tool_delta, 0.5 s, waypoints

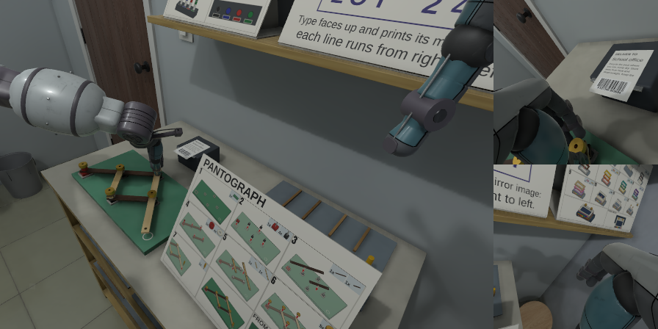R 192 87 174, 0 100 -1, 100 0 7, 119, tips 21 -14 152, 30 130 154, 6 130 155. L -271 541 724, 0 100 0, 30 0 -95, 20, tips 22 -38 154, 34 -78 155, 9 -78 155. Base. Camera 609, 3 58 81, 100 -6 0

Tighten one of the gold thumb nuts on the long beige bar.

R500500500t500500500 L499499500500500551482t501489497i499505498m499505498 B500500500
